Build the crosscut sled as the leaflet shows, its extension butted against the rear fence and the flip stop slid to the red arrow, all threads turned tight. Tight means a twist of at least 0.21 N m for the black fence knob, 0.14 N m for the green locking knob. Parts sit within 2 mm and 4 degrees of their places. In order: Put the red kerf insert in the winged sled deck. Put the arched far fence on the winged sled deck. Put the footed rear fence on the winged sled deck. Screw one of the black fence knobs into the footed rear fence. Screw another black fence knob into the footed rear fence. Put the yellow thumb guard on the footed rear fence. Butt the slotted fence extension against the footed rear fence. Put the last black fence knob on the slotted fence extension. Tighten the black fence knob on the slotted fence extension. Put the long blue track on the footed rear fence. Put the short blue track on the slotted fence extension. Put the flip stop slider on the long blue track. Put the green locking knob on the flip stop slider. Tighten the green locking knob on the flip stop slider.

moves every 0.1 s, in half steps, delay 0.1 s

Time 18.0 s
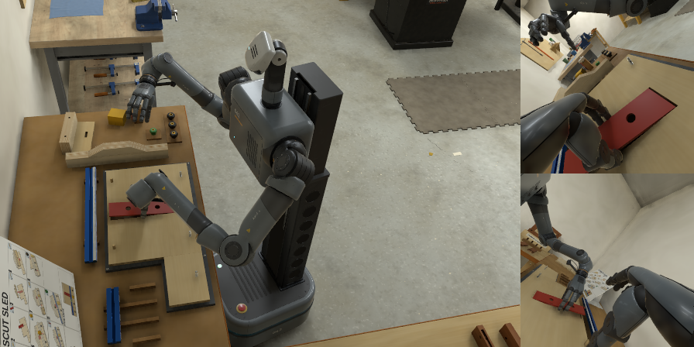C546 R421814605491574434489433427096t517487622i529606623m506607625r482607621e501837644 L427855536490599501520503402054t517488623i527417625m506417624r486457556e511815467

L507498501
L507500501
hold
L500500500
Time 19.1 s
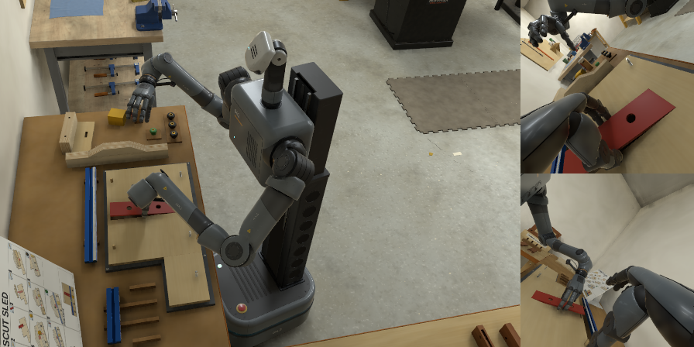C546 R421814605491574434489433427096t517487622i529606623m506607625r482607621e501837644 L428855536490599501520503402054t517488623i527417625m506417624r486457556e511815467

L500498500t500501500i500499500m500499500
Lt500501500i500498500m500498500
Lt500502500i500498500m500498500
Lt500503500i500497500m500497500
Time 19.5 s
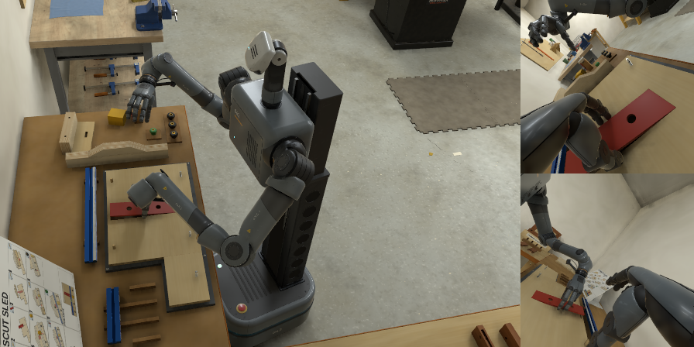C546 R421814605491574434489433427096t517487622i529606623m506607625r482607621e501837644 L428855537490599501520503402058t517490623i527415625m506415625r486457556e511815467

Lt500505500m500497500r500501504
L502498499r500502506
L502486499r500503507
L500476500r500501506
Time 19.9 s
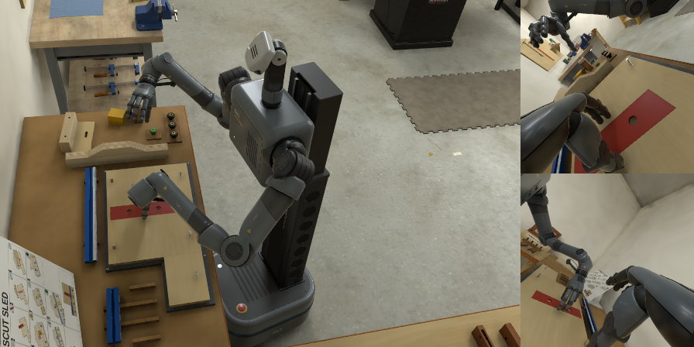C546 R421814605491574434489433427096t517487622i529606623m506607625r482607621e501837644 L428854536490599501520503402065t516494623i527413625m506412625r487459561e511815467

L500482500r500500504
Lr500499503
hold
Lr500500501
hold
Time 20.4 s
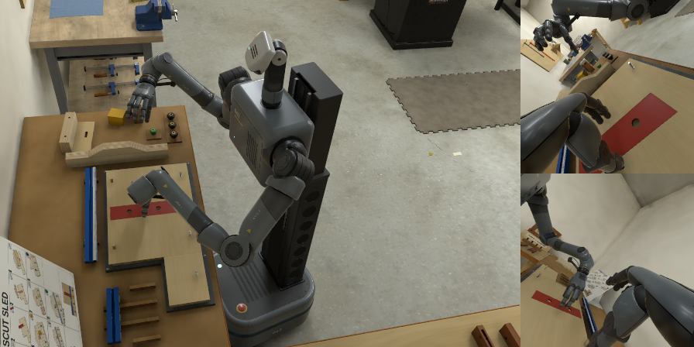C546 R421814605491574434489433427096t517487622i529606623m506607625r482607621e501837644 L428851536490599501520503402066t516495623i527413625m506412625r487460567e511814466

hold
R479506497511496499500t500505501i499495501m500494500r500495500 L504482489504494500500
R456514492523490498500t500511502i499489501m500489500r501489500 L508466474510488502500
R439524489537482498500i499488501m500488500r501488500 L516456450512484503500
R429532485546478498500t500512500i499488500m500488500r501489500e402444549 L525452428516480501500
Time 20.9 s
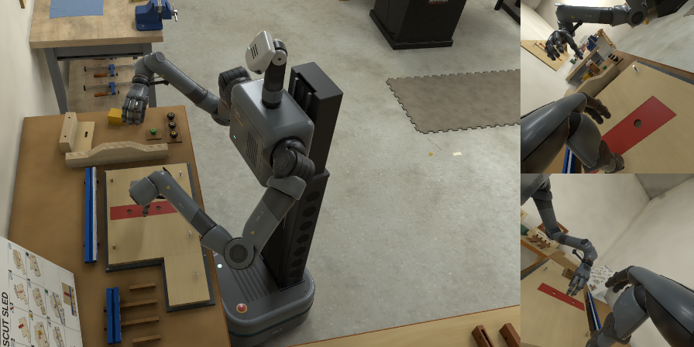C546 R417816605494580440492439421092t517492623i528600625m506601625r483601621e494835647 L429847534488599504524507403066t516495623i527413625m506412625r487460567e514814464

R430538483549476501500t500504500i500499500m500499500r500495500e402428551 L536452409519478502500
R435544485551476504500t500514501i500494501m500497500r500495500e408432531 L544452397520476506500
R442546486550476507500t500502500i500497500m500496500e418438515 L549454394520476506500
R449548487544480508500t500506500i500497500m500498500r500497500e432436515 L554458394520476506500
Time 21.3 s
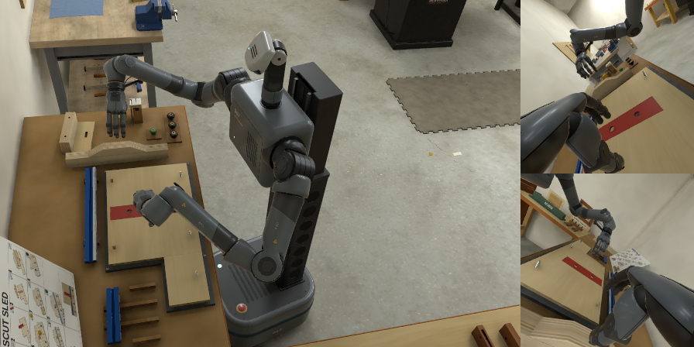C546 R402825603503596472508472404073t517503624i528592625m506594625r483591621e473821656 L436836515483597515540521411066t516495623i527412625m506412625r487460567e532813454

R463546493530486508500t501516499i499492500m500495500e460458510 L559460396519476507500
R481538498516494506500t500499500i500501500m500499500 L565462400519476507500
R494520501506498504500i500501500m500498500 L574464405520476508500
R500504500 L578466407518478509500e613498528
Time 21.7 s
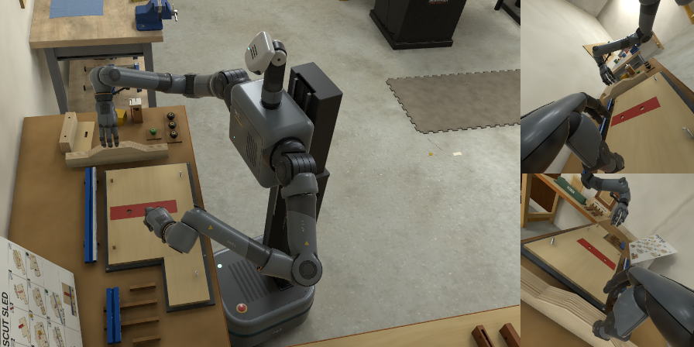C546 R393836602502600497520496402058t517513624i527586625m506588625r484589621e463812658 L450826490473592527555538426066t516495623i527412625m506412625r487460567e558810450

L582468412516478510500
Rt500498499 L587470414517476512500
L592474418517476512500
L596476423516478510500
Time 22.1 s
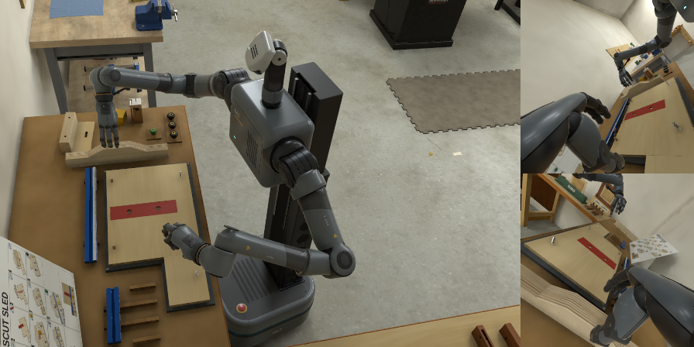C546 R393836602501600497521497402065t517506624i527588625m506588625r484589621e463812658 L466819473461586532562550440066t516495623i527412625m506412625r487460567e582811458

L596478432514480511500
L594484437512480512500
L584490449510482511500
L570496460509486509500
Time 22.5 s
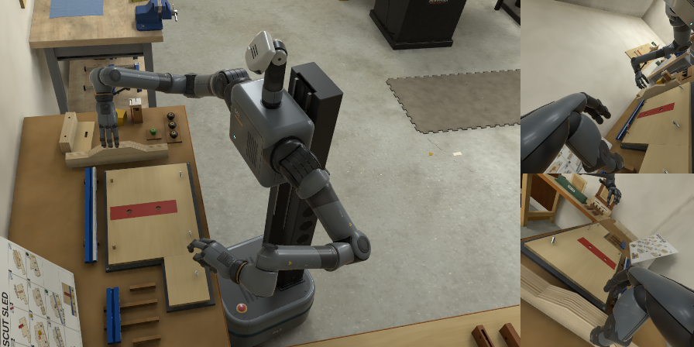C546 R393836602501600497521497402066t517505623i527588625m506588625r484589621e463812658 L489813456446578532565563458066t516495623i527412625m506412625r487460567e597816475

L552504469507490505500
L536508478
L519508489
hold
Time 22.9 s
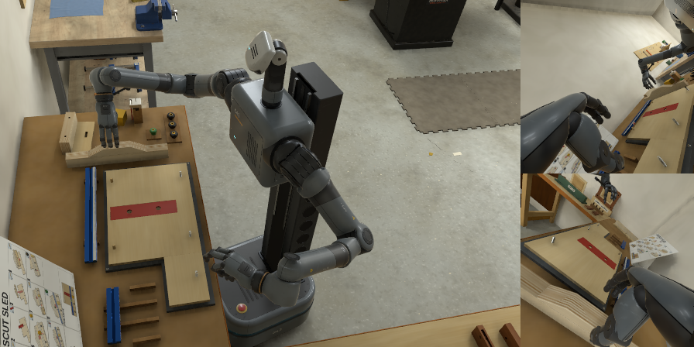C546 R393836602501600497521497402066t517505623i527588625m506588625r484589621e463812658 L499814451441574531565567465066t516495623i527412625m506412625r487460567e601818484

L502500499500500500500
L500500500
L500500500
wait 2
R504522500500498500500
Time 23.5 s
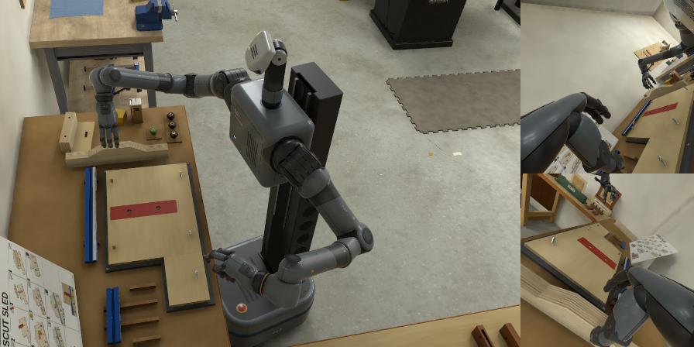C546 R393836602501600497521497402066t517505623i527588625m506588625r484589621e463812658 L499814450441574532565567465066t516495623i527412625m506412625r487460567e601818484

R507544501500496500500
R505554502
R503552501500498500500
R502546499
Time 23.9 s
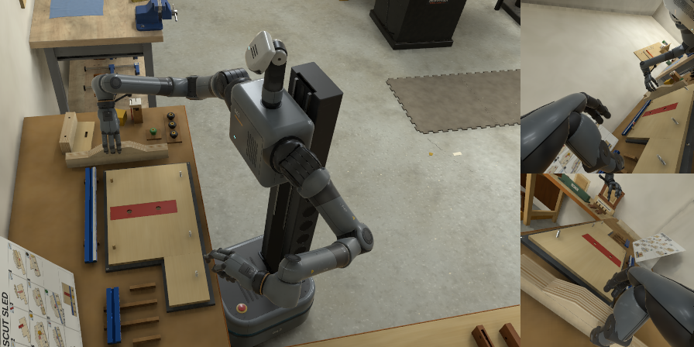C546 R394844602501600497522497403066t517505623i527588625m506588625r484589621e465814657 L499814450441574532565567465066t516495623i527412625m506412625r487460567e601818484

R502534499
R502518499
hold
hold
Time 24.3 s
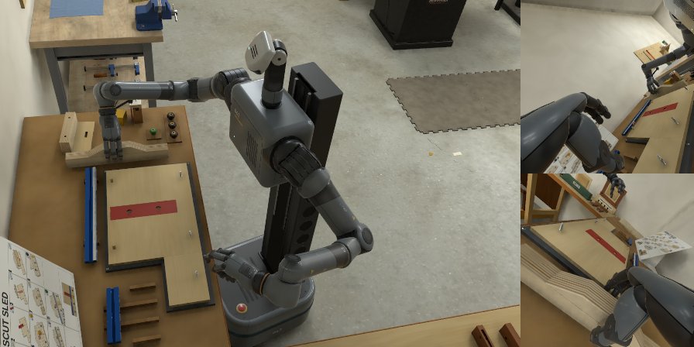C546 R395851602501600497523497403066t517505623i527588625m506588625r484589621e467816657 L499814450441574532565567465066t516495623i527412625m506412625r487460567e601818484

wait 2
Rt500507500i500497499m500494500r500495500
Rt500512500i499491499m500489500r501489500
Rt500513501i499489500m500488500r501488500
Rt500511500i499488500m500488500r501488500
Rt500509500i499488500m500488500r501488500
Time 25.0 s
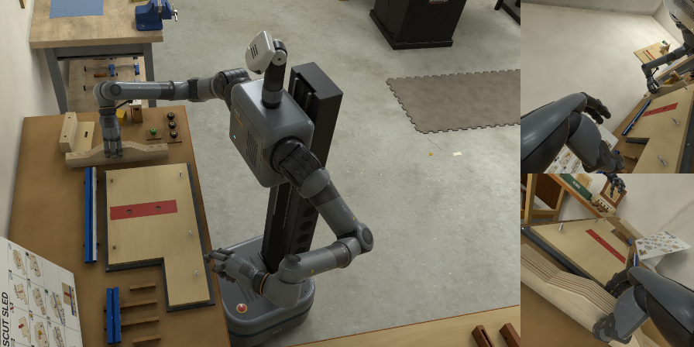C546 R395851602501600497523497403051t517513623i527582624m506580625r484581621e467816657 L499814450441574532565567465066t516495623i527412625m506412625r487460567e601818484

R500500500t500498500m500493500r501492500
Rt500505499i500499499m500501499r500497500
Rt501518496i500496498m500500498
Rt503530492i499489497m500496498
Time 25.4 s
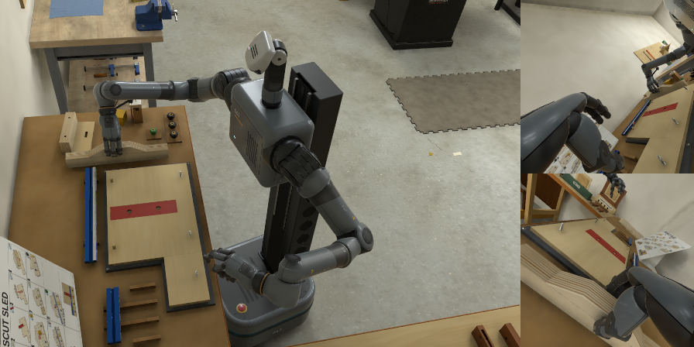C546 R395851602501600497523497403035t517517624i526569625m506569625r485569621e467816657 L499814450441574532565567464066t516495623i527412625m506412625r487460567e601818484

Rt503529492i499487497m500494498r500497499
Rt503530491i499482496m500489498r501493498
Ri498481495m500488497
Rt503530490m500489497
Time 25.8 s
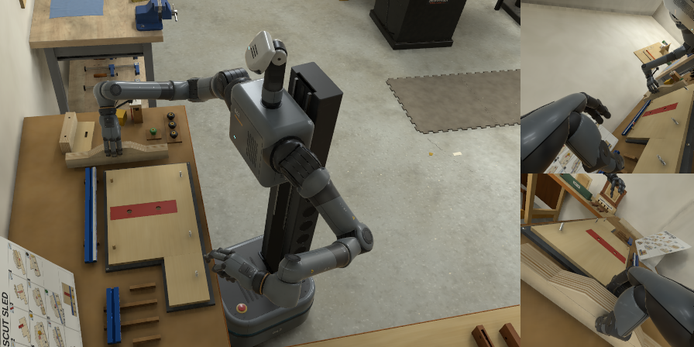C546 R395851602501600497523497403032t517522623i526570624m506571624r485571621e467816657 L499814451441574532565567464066t516495623i527412625m506412625r487460567e601818484

Rt503531490i499483495
Rm500491497
R500490500500502500500
R499470498500504500500
R500446491501512502500
